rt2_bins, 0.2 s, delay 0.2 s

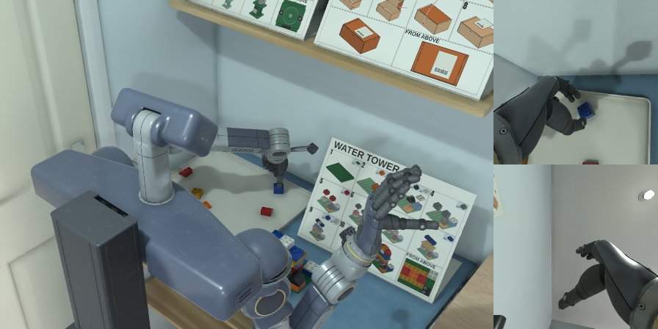R 294 -415 530, 53 -74 42, -13 41 90, 96, tips 15 -12 123, 21 106 124, 4 106 125, -13 107 122, -28 104 102. L 693 198 54, 0 0 -100, -76 -65 0, 41, tips 15 -19 124, 24 -75 125, 6 -75 125, -10 -40 66, -22 -39 60. Base. Camera -584 -744 1229, 62 53 -58, 65 -76 1

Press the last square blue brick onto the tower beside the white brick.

0 128 128 128 128 128 128 0 128 128 128 128 128 128 128 128 128 128 128 128 128 128 128 128 128 121 128 128 128 146 128 128 128 128 128 128 128 128 128 128 128 128 128 128 128 128 128 128
